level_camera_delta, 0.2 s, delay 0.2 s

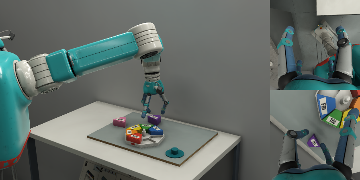R 66 541 1395, 8 100 -5, -84 9 53, 48, tips 0 -31 123, 93 0 111, 0 31 123, -93 0 112. L -530 340 1357, 0 100 0, 100 0 10, 126, tips 0 73 123, 73 0 123, 0 -73 123, -73 0 123. Base. Camera 621, -1 31 95, 100 3 0

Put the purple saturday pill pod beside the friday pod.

R503500533500403499501i503500497m500499500r497500497 L500500500 B500500500
